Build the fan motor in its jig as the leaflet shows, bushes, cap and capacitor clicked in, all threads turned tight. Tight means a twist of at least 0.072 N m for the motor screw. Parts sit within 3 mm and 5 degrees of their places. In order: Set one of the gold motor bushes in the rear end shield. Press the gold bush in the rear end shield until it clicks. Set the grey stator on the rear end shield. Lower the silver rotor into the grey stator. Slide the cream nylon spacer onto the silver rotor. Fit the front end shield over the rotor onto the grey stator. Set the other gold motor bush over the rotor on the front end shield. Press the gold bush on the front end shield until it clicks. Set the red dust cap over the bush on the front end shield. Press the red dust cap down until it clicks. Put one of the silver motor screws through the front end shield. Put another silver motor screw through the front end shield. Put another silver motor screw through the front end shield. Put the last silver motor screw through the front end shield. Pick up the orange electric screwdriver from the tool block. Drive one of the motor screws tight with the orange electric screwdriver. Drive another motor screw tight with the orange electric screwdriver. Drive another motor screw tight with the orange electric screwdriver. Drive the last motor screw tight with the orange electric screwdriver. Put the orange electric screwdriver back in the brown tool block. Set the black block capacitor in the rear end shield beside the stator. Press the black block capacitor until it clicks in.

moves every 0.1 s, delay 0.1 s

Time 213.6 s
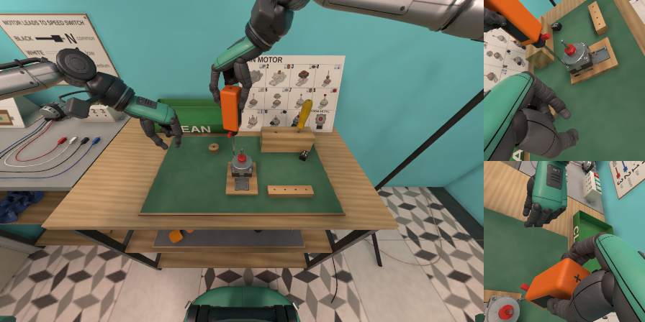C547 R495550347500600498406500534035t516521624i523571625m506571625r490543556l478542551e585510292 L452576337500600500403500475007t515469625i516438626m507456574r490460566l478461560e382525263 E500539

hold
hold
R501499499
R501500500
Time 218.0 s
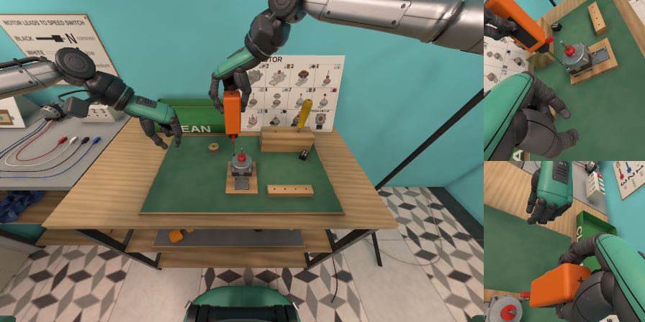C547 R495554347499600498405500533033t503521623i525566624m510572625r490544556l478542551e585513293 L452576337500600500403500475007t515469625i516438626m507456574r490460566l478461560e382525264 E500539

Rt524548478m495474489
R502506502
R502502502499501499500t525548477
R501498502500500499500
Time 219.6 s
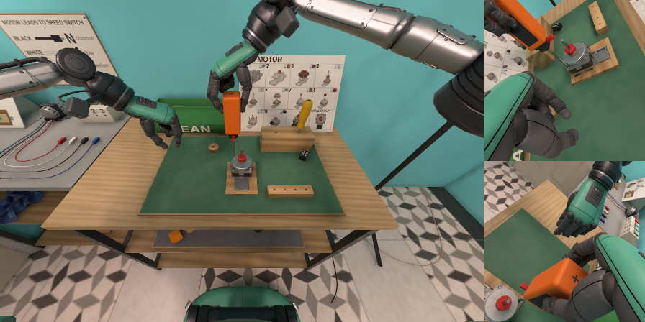C547 R495553347500600497401500486035t522520625i521570625m505569625r490543556l478542551e576518297 L452576336500600500403500475007t515469625i516438626m507456574r490460566l478461560e382525263 E500539

R499493499
R499493499t501547478
hold
Rt500547478i500475491
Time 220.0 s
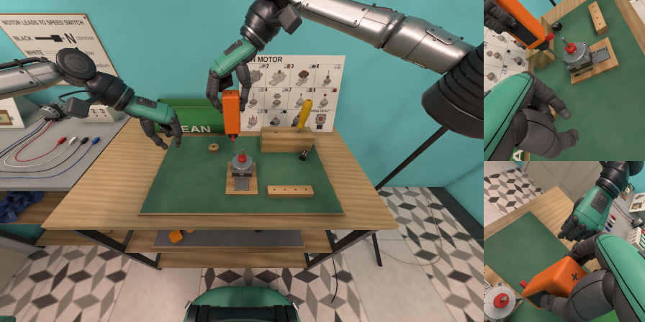C547 R494552347501600498402500478034t524521625i521571625m506569625r490543556l478542551e573519298 L452576336500600500403500475007t515469625i516438626m507456574r490460566l478461560e382525263 E500539

hold
Rt499547478
Rt498546479m499480491
hold
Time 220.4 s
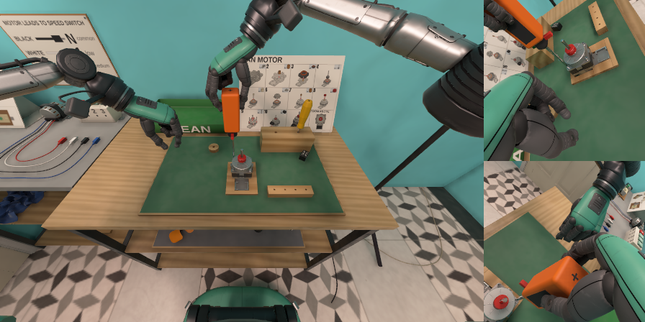C547 R494551348500600498402500479034t524521624i523571625m506569625r490543556l478542551e573519298 L452576337500600500403500475007t515469625i516438626m507456574r490460566l478461560e382525263 E500539

R501501500t497547479
R501501499
Rt497547479
hold
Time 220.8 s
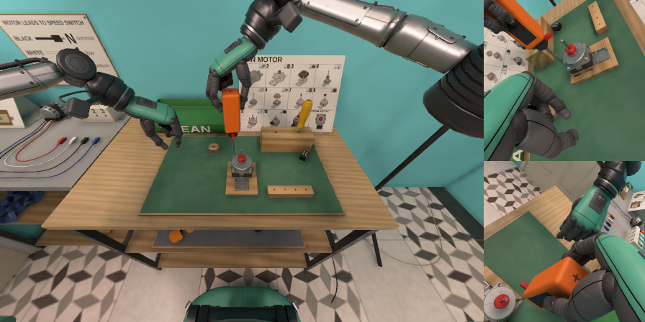C547 R494552347500600498402500479035t520521625i523571625m505570625r490543556l478542551e574519298 L452576337500600500403500475007t515469625i516438626m507456574r490460566l478461560e382525263 E500539

hold
R500493498500507500500
R499487495500514500500t501546479m500477489e513489494
R499487489500518500500e519485491
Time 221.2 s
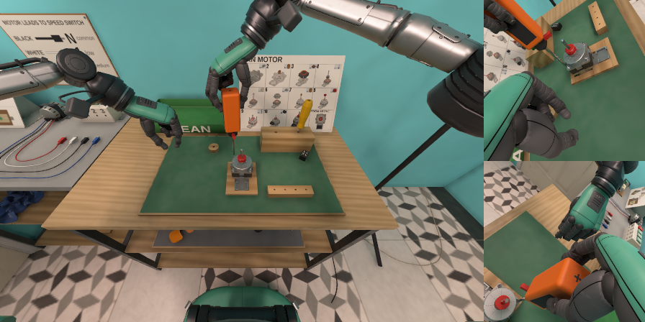C547 R494551347500600498401500485035t516521624i523571625m505571625r490543556l478542551e575518297 L452576336500600500403500475007t515469625i516438626m507456574r490460566l478461560e382525263 E500539

R498493483500518500500e522486489
R498497480500518500500
R500498480500518500500
R502499480500519500500
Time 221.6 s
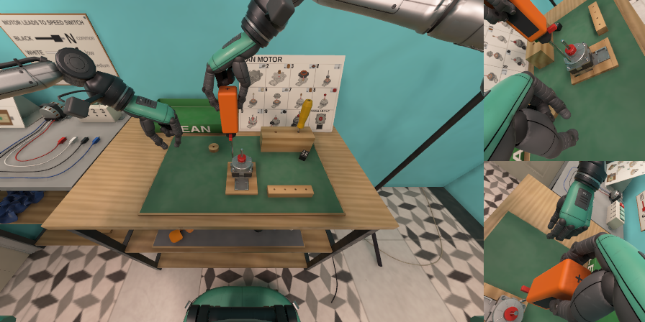C547 R493548341500600498401500511035t512521624i523570625m505572625r490543556l478542551e583513293 L452576337500600500403500475007t515469625i516438626m507456574r490460566l478461560e382525263 E500539

R504501481500518500500
R504503485500513500500
R504506490500508500500
R502505496500504500500
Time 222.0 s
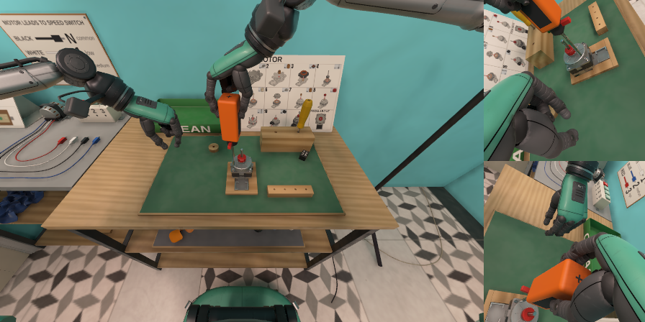C547 R495549334500600498405500531035t512521624i523570625m505572625r490543556l478542551e591509288 L452576337500600500403500475007t515469625i516438626m507456574r490460566l478461560e382525263 E500539

hold
hold
R500498499t507546480i498476492
hold
hold
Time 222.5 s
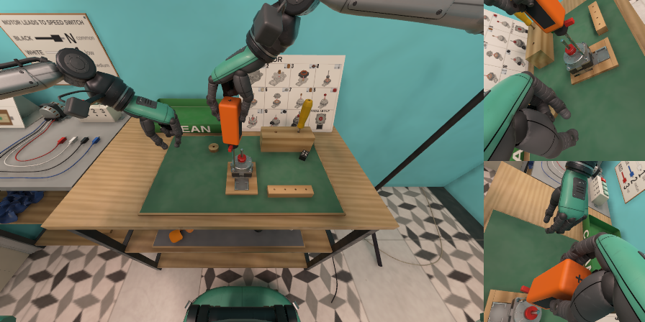C547 R495551334500600498406500534035t512521624i523570625m505572625r490543556l478542551e592509287 L452576336500600500403500475007t515469625i516438626m507456574r490460566l478461560e382525263 E500539

R498499500
R497499500
R497500499
R498500499
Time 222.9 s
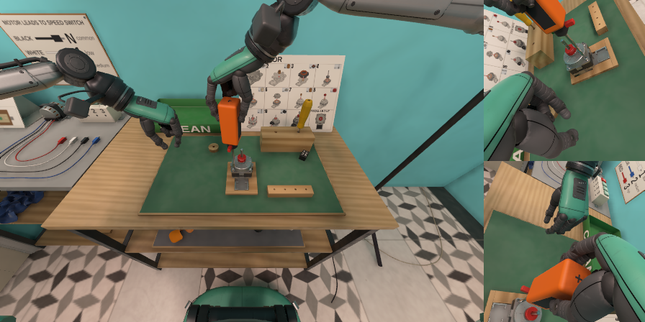C547 R495551334500600498406500534035t512521624i524570625m505572625r490543556l478542551e591509288 L452576336500600500403500475007t515469625i516438626m507456574r490460566l478461560e382525263 E500539

R499501499
R500501500
R500502500
R500503499e499496499
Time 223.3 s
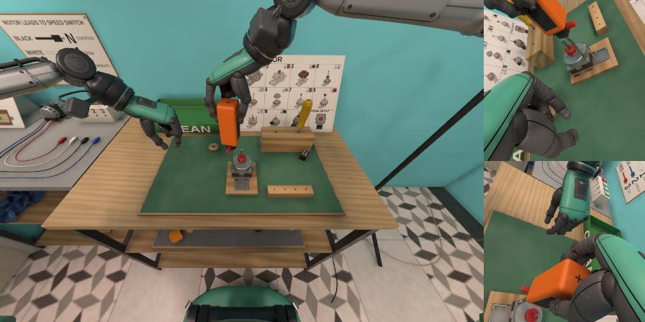C547 R494551333500600498406500534035t512521624i524570625m505572625r490543556l478542551e591509288 L452576336500600500403500475007t515469625i516438626m507456574r490460566l478461560e382525263 E500539

R500506499t508546480e501499499
R500509499e500500500
R500513500e501504501
R501514500e501504501
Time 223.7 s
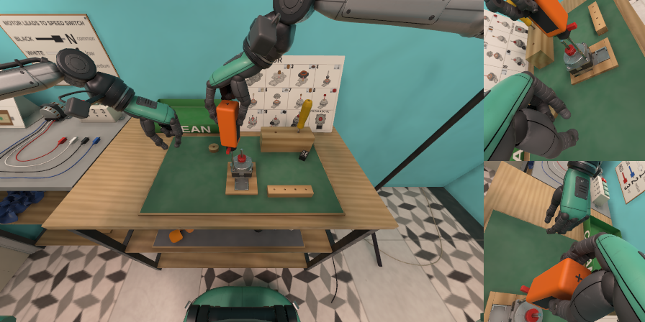C547 R494552334499600499406500534035t513521624i524570625m505572625r490543556l478542551e591509288 L452576337500600500403500475007t515469625i516438626m507456574r490460566l478461560e382525264 E500539

R501514500e503507501
Re501504501
hold
hold
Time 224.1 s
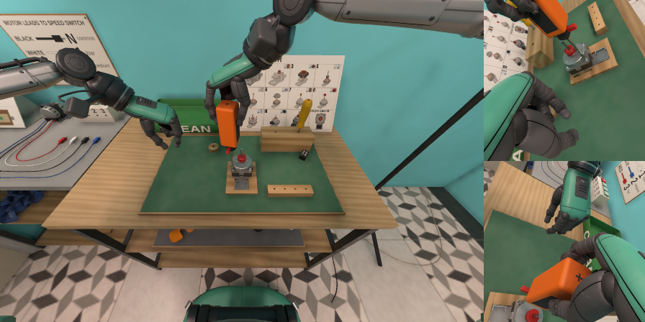C547 R494553334499600499406499534035t513521624i524570625m505572625r490543556l478542551e591509288 L452576337500600500403500475007t515469625i516438626m507456574r490460566l478461560e382525264 E500539

hold
hold
hold
hold
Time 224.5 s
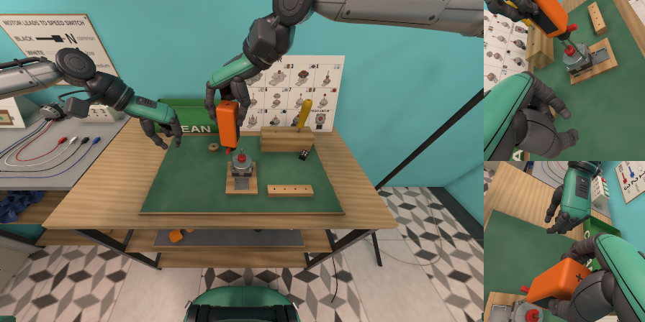C547 R494553334499600499406499534035t513521624i524570625m505572625r490543556l478542551e591508288 L452576337500600500403500475007t515469625i516438626m507456574r490460566l478461560e382525264 E500539

hold
hold
hold
hold
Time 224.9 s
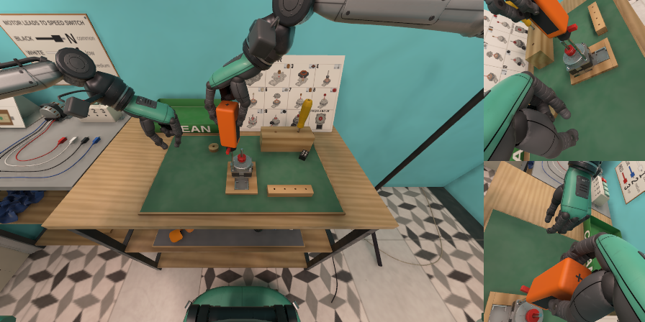C547 R494553334499600499406499534035t513521624i524570625m505572625r490543556l478542551e591508288 L452576337500600500403500475007t515469625i516438626m507456574r490460566l478461560e382525264 E500539

hold
hold
hold
hold
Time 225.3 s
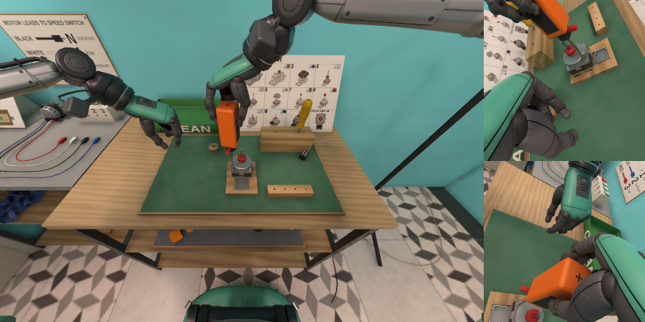C547 R494553334499600499406499534035t513521624i524570625m505572625r490543556l478542551e591508288 L452576337500600500403500475007t515469625i516438626m507456574r490460566l478461560e382525264 E500539

hold
hold
hold
hold
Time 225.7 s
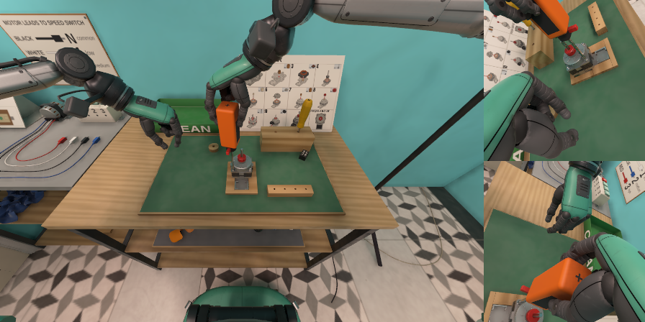C547 R494553334499600499406500534035t513521624i524570625m505572625r490543556l478542551e591509288 L452576337500600500403500475007t515469625i516438626m507456574r490460566l478461560e382525264 E500539

hold
hold
hold
hold
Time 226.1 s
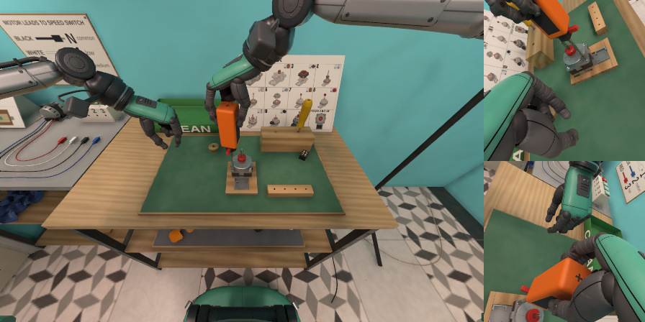C547 R494553334499600499406500534035t513521624i524570625m505572625r490543556l478542551e591509288 L452576337500600500403500475007t515469625i516438626m507456574r490460566l478461560e382525264 E500539

hold
Rt514546480i497479493
Rt518547480i497482494
Rt520548479
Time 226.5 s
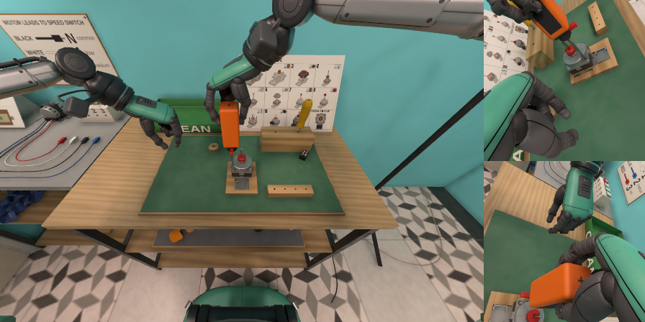C547 R494553333499600499405500532034t503520623i525566624m508572625r490544556l478542551e591509288 L452576337500600500403500475007t515469625i516438626m507456574r490460566l478461560e382525264 E500539

hold
R501510501500503499500t522548479
hold
Rt523548478m497475490
R501509501
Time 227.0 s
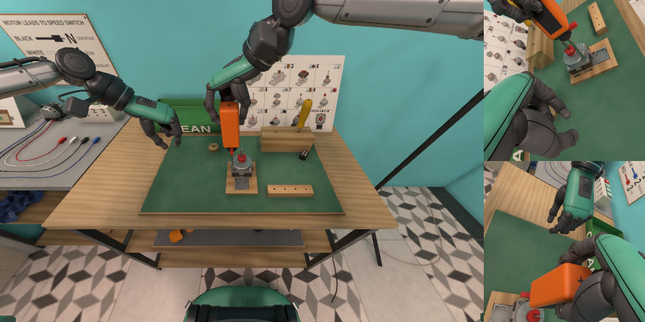C547 R494554333499600499405500532034t504520623i525566624m508572625r490544556l478542551e591509288 L452576337500600500403500475007t515469625i516438626m507456574r490460566l478461560e382525264 E500539

R501504501500502500500t524549478i496482494
R501499502500501500500
R501496502500499500500t525549477
R501494502500498500500
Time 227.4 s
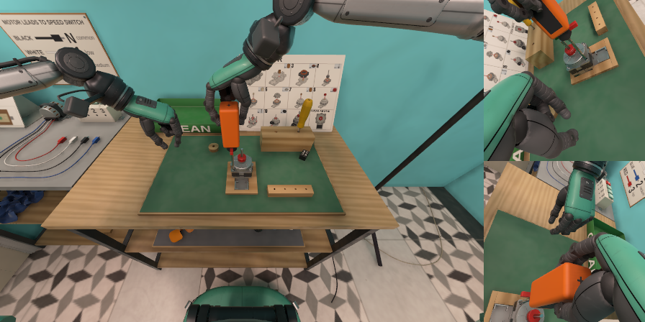C547 R494553333499600498405500530035t505520623i524567625m507573625r490543556l478542551e591509288 L452576336500600500403500475007t515469625i516438626m507456574r490460566l478461560e382525263 E500539

R500493501500496500500
R500493501501494500500
R500493500501493500500
R500493499501493500500i497479492
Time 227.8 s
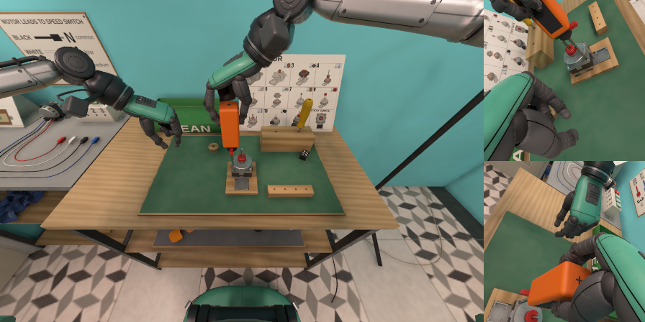C547 R494553333500600498402500519035t510520624i523568625m505572625r490543556l478542551e590511289 L452575336500600500403500475007t515469625i516438626m507456574r490460566l478461560e382525263 E500539

R499493499500493500500
R499493499501492500500
R499493498501492500500
R499493498500492500500
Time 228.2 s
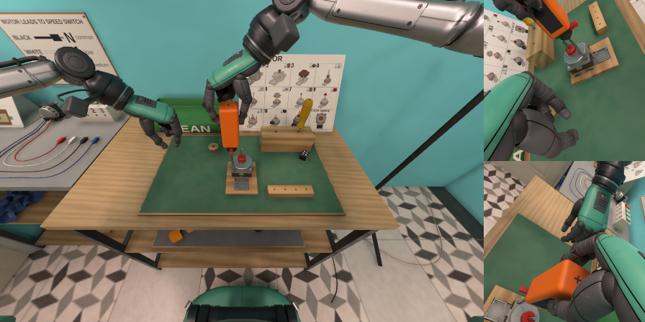C547 R494553333500600498400500508036t514519624i523569625m505571625r490543556l478542551e589514290 L452576336500600500403500475007t515469625i516438626m507456574r490460566l478461560e382525263 E500539

R499493498500492500500m501478490
R499493498500492499500t504548479
R499492498500495500500
R499492498
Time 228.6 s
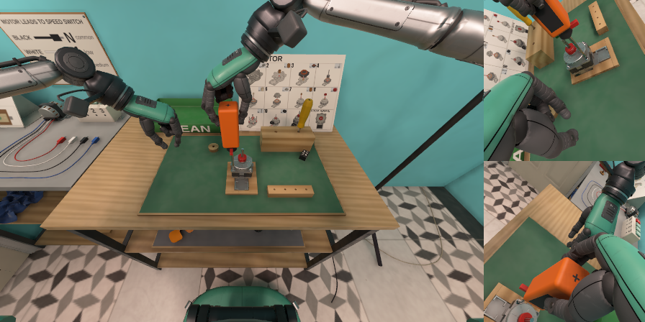C548 R494553333500600498400500494035t519520624i522570625m506570625r490543556l478542551e586516292 L452576336500600500403500475007t515469625i516438626m507456574r490460566l478461560e382525263 E500539

R501499498500501499500
hold
hold
hold
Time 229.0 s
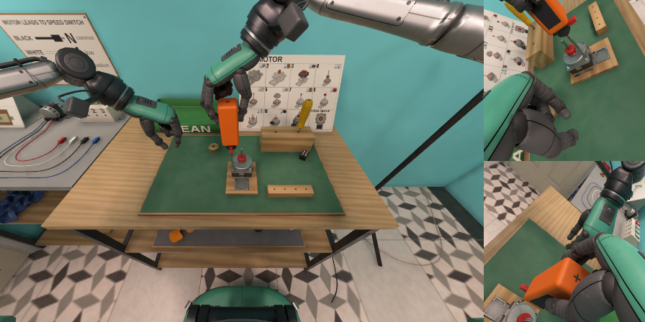C547 R494551333500600499400500493035t518520624i522570625m506570625r490543556l478542551e586516293 L452576336500600500403500475007t515469625i516438626m507456574r490460566l478461560e382525263 E500539

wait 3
R500498500
R500497500
Rt504547479
hold
